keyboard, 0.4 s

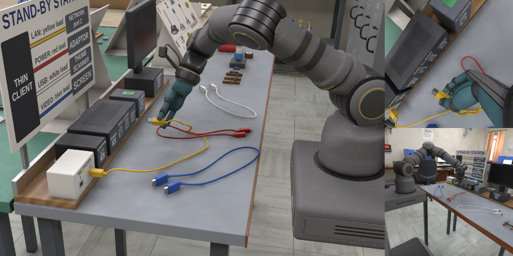R -70 472 1041, -41 37 -84, -11 89 45, 8, tips 13 27 104, 18 48 105, 4 48 105. Base. Camera 552, 1 43 90, 100 -2 0

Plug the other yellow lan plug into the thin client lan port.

> d2 f8 s6 k14 e6 l4 x8 middle 0 0 -1
